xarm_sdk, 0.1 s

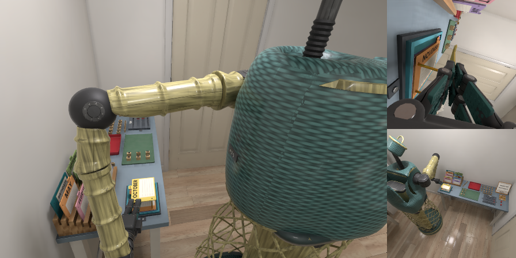R 505 -175 881, -16 -98 -8, 0 -8 100, 3. Base. Camera 441 429 1596, -23 -84 -50, -97 21 8
arm.set_servo_cartesian([505.4, -175.2, 881.2, 94.5, 0.5, -9.1])
arm.set_gripper_position(21)
base.move(0.0, 0.0, 0.0)

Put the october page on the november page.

arm.set_servo_cartesian([505.0, -175.3, 874.0, 94.8, 0.9, -9.1])
arm.set_gripper_position(0)
